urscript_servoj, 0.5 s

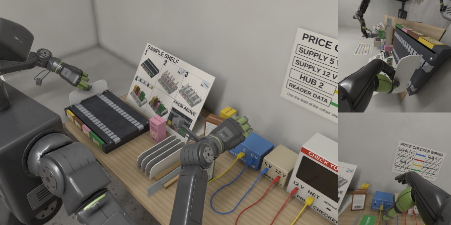R joints -13 61 23 130 -145 46 -119, 482 -368 263, 64 26 -73, 76 -35 54, 96, tips 15 -12 123, 21 106 124, 4 106 125, -13 107 122, -28 104 102. L joints 51 71 -60 80 137 -54 -135, 529 362 115, 69 -19 -70, 22 97 -5, 0, tips 15 -40 124, 24 -53 125, 7 -53 125, -10 -43 56, -22 -42 51. Torso joints 471. Base. Camera -190 -676 887, 63 49 -61, 62 -79 0
servoj([-0.2301, 1.0622, 0.4040, 2.2624, -2.5348, 0.8070, -2.0782]) # right
rq_move(0) # right
set_thumb([0.015, -0.012, 0.123]) # right
set_index([0.021, 0.106, 0.124]) # right
set_middle([0.004, 0.106, 0.125]) # right
set_ring([-0.013, 0.107, 0.122]) # right
set_little([-0.028, 0.104, 0.102]) # right
servoj([0.8842, 1.2390, -1.0491, 1.3999, 2.3840, -0.9478, -2.3606]) # left
rq_move(255) # left
set_thumb([0.015, -0.040, 0.124]) # left
set_index([0.024, -0.053, 0.125]) # left
set_middle([0.007, -0.053, 0.125]) # left
set_ring([-0.010, -0.043, 0.056]) # left
set_little([-0.022, -0.042, 0.051]) # left
set_torso([0.471])
set_base([0.000, 0.000, 0.0000])

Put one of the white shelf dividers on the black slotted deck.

servoj([0.8729, 1.2362, -1.0473, 1.3933, 2.3913, -0.9499, -2.3673]) # left
set_thumb([0.016, -0.053, 0.120]) # left
set_index([0.022, -0.047, 0.123]) # left
set_middle([0.006, -0.045, 0.121]) # left
set_little([-0.021, -0.041, 0.052]) # left
set_base([0.000, 0.000, 0.0002])
